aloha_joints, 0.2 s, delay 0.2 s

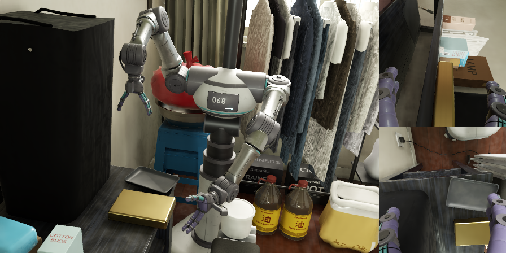R joints 166 18 -1 102 -19 -65 -87, 312 -257 200, 0 0 -100, 0 100 0, 83, tips 0 -50 96, 8 49 97, -8 49 97. L joints 79 -8 27 47 146 -50 -8, 528 -35 9, 86 -51 0, 0 0 100, 83, tips 0 50 96, 8 -49 97, -8 -49 97. Torso joints 198. Camera 1266 78 581, -91 -15 -39, -19 98 6
[1.385, -0.132, 0.480, 0.819, 2.549, -0.864, -0.143, 1.00, 0.000, 0.050, 0.096, 0.008, -0.049, 0.097, -0.008, -0.049, 0.097, 2.894, 0.315, -0.018, 1.772, -0.334, -1.127, -1.521, 1.00, 0.000, -0.050, 0.096, 0.008, 0.049, 0.097, -0.008, 0.049, 0.097, 0.198]

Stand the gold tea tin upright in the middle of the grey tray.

[1.403, -0.133, 0.561, 0.913, 2.587, -0.894, -0.271, 0.87, 0.000, 0.040, 0.096, 0.008, -0.040, 0.097, -0.008, -0.040, 0.097, 2.894, 0.315, -0.017, 1.772, -0.334, -1.127, -1.521, 1.00, 0.000, -0.050, 0.096, 0.008, 0.049, 0.097, -0.008, 0.049, 0.097, 0.198]
